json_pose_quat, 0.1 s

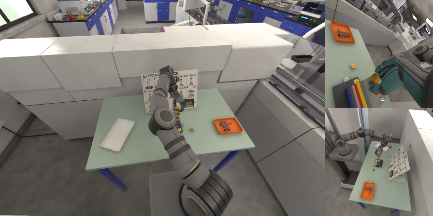R 505 -16 206, 0 -1 -100, -89 -46 0, 33, tips 12 17 104, 20 62 105, 6 63 105. Base. Head -8 48. Camera 18 148 762, 66 -9 -74, -14 -99 0
{"arm": {"position": [0.505, -0.016, 0.206], "rotation": [0.003, 0.855, -0.518, 0.001], "gripper": 0.033, "thumb": [0.012, 0.017, 0.104], "index": [0.020, 0.062, 0.105], "middle": [0.006, 0.063, 0.105]}, "base": [0.000, 0.000, 0.000], "head": [-0.138, 0.838]}

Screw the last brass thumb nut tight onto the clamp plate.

{"arm": {"position": [0.505, -0.016, 0.223], "rotation": [-0.001, 0.860, -0.510, -0.001], "gripper": 0.034, "thumb": [0.012, 0.016, 0.104], "index": [0.020, 0.063, 0.105]}}
